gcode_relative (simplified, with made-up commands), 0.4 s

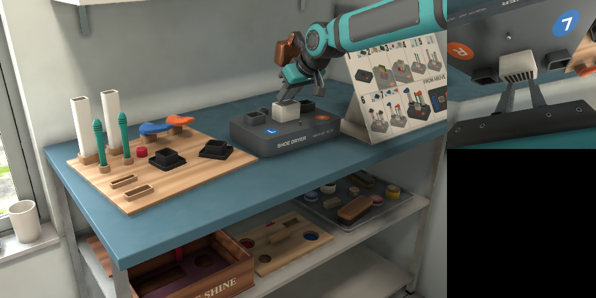R 691 -131 129, 63 -9 -77, 15 99 0, 30. Camera -53 698 471, 71 -57 -41, -64 -77 -3

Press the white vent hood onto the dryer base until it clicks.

G91 G1 X0.9 Y-0.2 Z-8.4 A0.0 B0.0 C0.0 S25.5
